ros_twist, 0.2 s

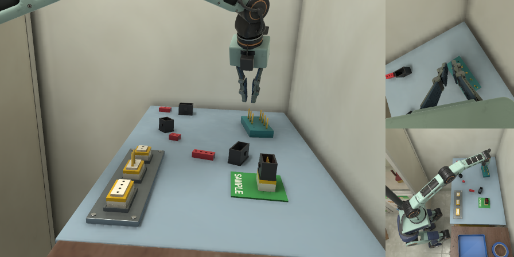R 767 279 93, 30 42 -86, 81 -58 0, 14. Base. Camera 306 -566 301, 31 90 -32, 95 -31 4

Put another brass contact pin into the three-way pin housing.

twist: {linear: {x: 0.014, y: 0.009, z: -0.015}, angular: {x: 0.03, y: -0.01, z: -0.02}}
gripper: {position: 0.014}
cmd_vel: {linear: {x: 0.000, y: 0.000}, angular: {z: 0.00}}
